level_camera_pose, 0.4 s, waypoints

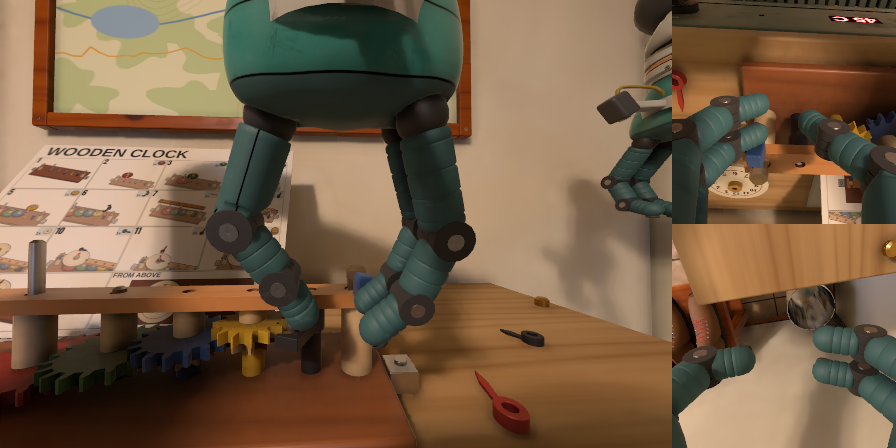R 370 -12 229, 0 100 0, 6 0 100, 34, tips 0 -26 130, 12 25 131, -12 25 131. L 1 38 118, -2 96 26, -100 -1 -5, 20, tips 0 18 145, 12 -18 146, -12 -19 147. Base. Camera 123, 0 -2 100, 100 0 0
R592497307500600500506500600034t500500500i500500500m500500500 L500510280498596526400499495020t500500500i500500500m500500500 B500500500

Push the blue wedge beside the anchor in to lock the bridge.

R592497307500600500506500600035t500499501 L500510283498597526400499495020
